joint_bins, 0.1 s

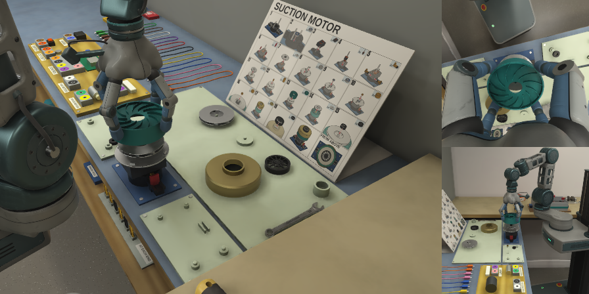R joints 60 -78 -13 130 0 64 -2, 375 -68 954, -1 0 -100, 94 34 -1, 104, tips 0 -62 157, 62 0 158, 0 62 158, -61 0 158. Torso joints 538. Base. Camera 22 -642 1349, 58 57 -58, 71 -71 1

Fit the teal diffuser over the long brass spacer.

128 128 132 133 128 119 128 142 128 128 128 128 128 128 128 128 128 128 128 128 128 128 128 128
